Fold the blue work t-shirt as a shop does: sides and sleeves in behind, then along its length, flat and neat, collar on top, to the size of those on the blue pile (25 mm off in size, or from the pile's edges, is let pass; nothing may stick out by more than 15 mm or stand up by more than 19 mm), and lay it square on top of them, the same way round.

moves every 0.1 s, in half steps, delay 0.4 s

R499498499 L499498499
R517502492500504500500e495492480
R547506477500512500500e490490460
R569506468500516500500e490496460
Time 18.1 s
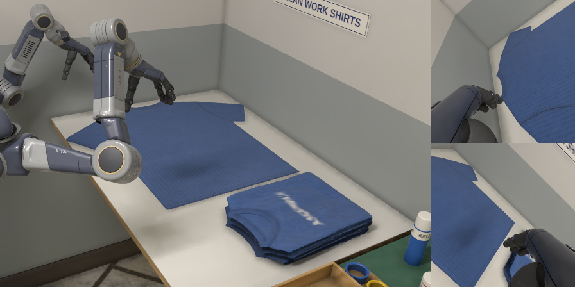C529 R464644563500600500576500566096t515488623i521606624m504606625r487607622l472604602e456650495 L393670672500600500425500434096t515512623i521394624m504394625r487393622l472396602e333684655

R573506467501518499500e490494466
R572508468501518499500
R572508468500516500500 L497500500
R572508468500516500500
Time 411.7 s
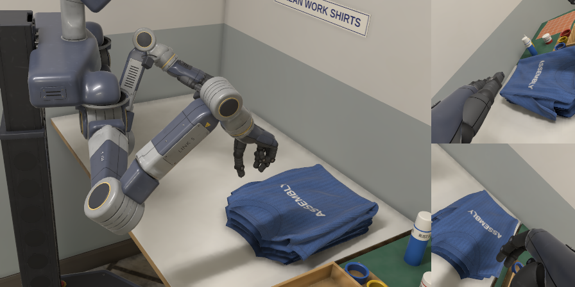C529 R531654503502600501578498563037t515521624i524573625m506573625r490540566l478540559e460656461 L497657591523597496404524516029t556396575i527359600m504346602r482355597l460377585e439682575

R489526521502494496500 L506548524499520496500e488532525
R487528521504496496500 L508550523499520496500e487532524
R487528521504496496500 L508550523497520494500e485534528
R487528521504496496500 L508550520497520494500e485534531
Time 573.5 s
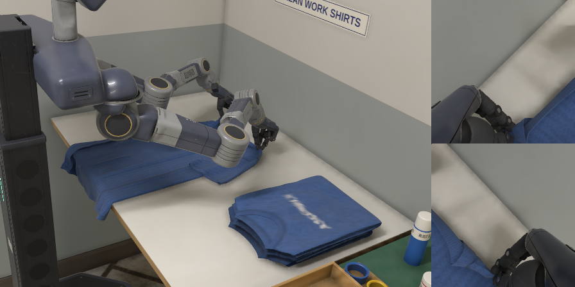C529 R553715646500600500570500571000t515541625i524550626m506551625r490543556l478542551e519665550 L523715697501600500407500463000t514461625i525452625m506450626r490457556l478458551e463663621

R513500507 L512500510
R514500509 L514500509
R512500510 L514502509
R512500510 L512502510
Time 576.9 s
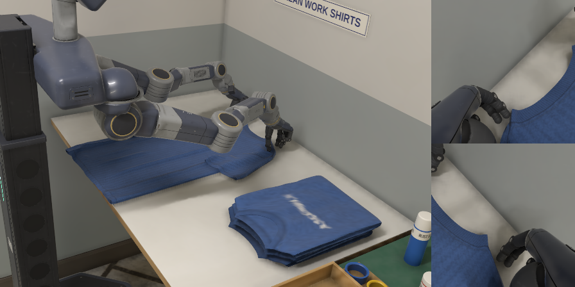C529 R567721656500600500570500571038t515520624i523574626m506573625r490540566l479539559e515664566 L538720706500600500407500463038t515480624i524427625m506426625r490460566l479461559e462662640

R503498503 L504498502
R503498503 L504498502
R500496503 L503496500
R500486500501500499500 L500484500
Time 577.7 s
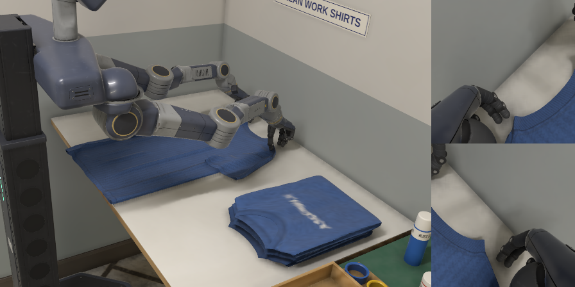C529 R569720659500600500570500571038t515520624i523574626m506573625r490540566l479539560e513663570 L541720707500600500407500463038t515480624i524427625m506427625r490460566l479461559e462661644

R496464493501498499500 L490462498502502496500
R490464487501498499500 L480462499
R489462480501498499500 L470462501500502500500
R485462470501498499500 L462462500500502500500
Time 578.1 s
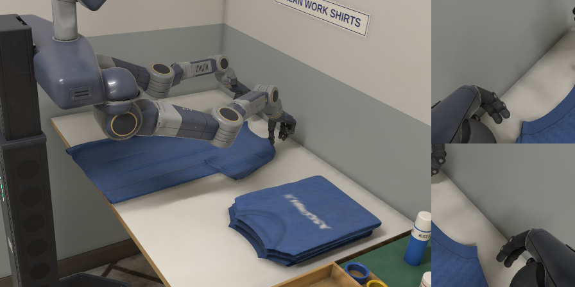C529 R569713658502600502570497571038t515520624i523574626m506573625r490540566l479539560e515660568 L541713707503600501407503463038t515480624i524427625m506427625r490460566l479461559e463659641

R481462463501498499500 L453462500501504499500
R479462457501496499500 L445462500
R476462451e513490447 L441464498499502499500e505484479
R475464450500498500500e510490444 L438466501499502499500e503482483
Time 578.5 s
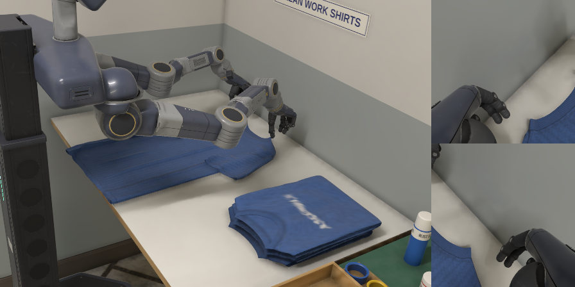C529 R568705655503600504569495572038t515520624i523574626m506573625r490540566l479539560e518658562 L536705707504600502407505465038t515480624i524427625m506427625r490460566l479461559e464656637

R475466450500496500500e506494448 L438468501501504499500e503486486
R475468453500496500500e503496451 L439468500500504500500
R474470455500496500500e501494455 L442470500500504500500
R473472457500496500500 L443472501500504500500
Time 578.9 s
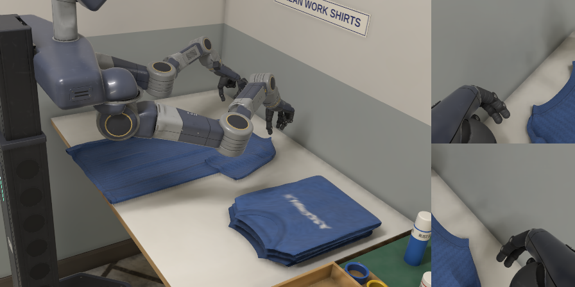C529 R564697645504600505567494574038t515520624i523574626m506573625r490540566l479539560e521657550 L525697707506600502406506467038t515480624i524427625m506427625r490460566l479461559e465653631

R474472458 L445472500499504501500
R474472458500496500500 L445472500
R473474460 L445474500500504500500
R473474460499496501500 L445476500
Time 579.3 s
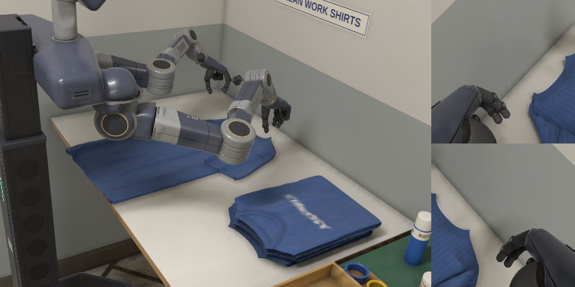C529 R559690635505600505565493575038t515520624i523574626m506573625r490540566l479539560e522656538 L512690707507600503405508469038t515480624i524427625m506427625r490460566l479461559e466650627

R473476460499496501500e495492463 L445478500499504501500e500486508
R473478460500496500500e494492462 L448480500499504501500e498484510
R474482461 L449482498e500490511
R474482464499496501500 L452484499500502500500e500494511
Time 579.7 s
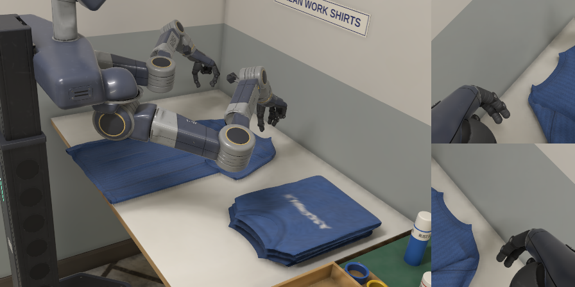C529 R553685626505600506564492577038t515520624i523573626m506573625r490540566l479539560e522655528 L500685707507600502404508472038t515480624i524427625m506427625r490460566l479461559e466648627

R474486467 L452486499500504500500e501490510
R475488468 L455488499
R480486470500498500500 L460486499499502501500
R481486474500496500500 L465490500
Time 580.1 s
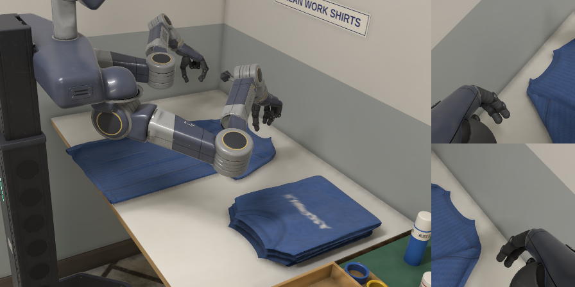C529 R548680617505600506562492578038t515520624i523574626m506573625r490540566l479539560e520654519 L489680706507600502404507474038t515480624i524427625m506427625r490460566l479461559e466645628

R482492478 L469494499500502500500
R488496487 L480496499
hold
hold
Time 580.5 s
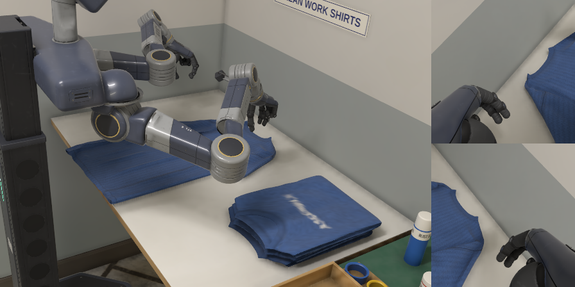C529 R544678610505600506560493580038t515520624i523573626m506573625r490540566l479539560e518654513 L480678706507600502403507476038t515480624i524427625m506427625r490460566l479461559e466644630

hold
R497504497501494499500e496502496 L493504501499506499500
R496508493503490500500e492508488 L487510501500510497500
R496514490503488500500 L483516499500514497500
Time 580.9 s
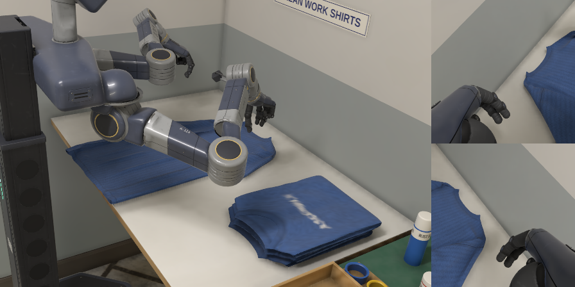C529 R542677608504600505559493580038t515520624i523574626m506573625r490540566l479539560e517655510 L477677706507600502403507477038t515480624i524427625m506427625r490460566l479461559e466644631

R495518491501486499500 L480520499500516497500
R495518491503484497500 L482520501500516497500
R495520491504482499500 L480524499499518496500
R493522490504480499500 L480526499499520496500e496498525
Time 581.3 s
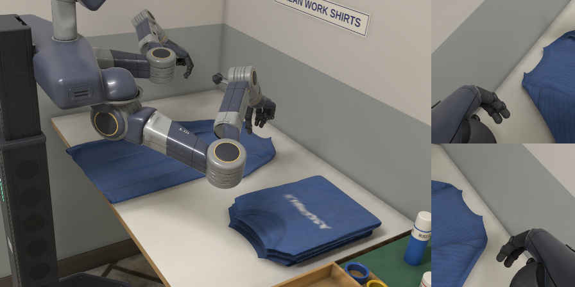C529 R542679607504600507555492583038t515520624i523574626m506573625r490540566l479539560e516655509 L476679706508600501402508482038t515480624i524427625m506427625r490460566l479461559e466643633

R493524490504480499500 L480526497499522496500e496486525
R493526490504480499500 L480528497500522494500e496480525
R492530491504478499500 L479530495500522494500e495484527
R492530491503478497500 L482530492500524494500e495484524
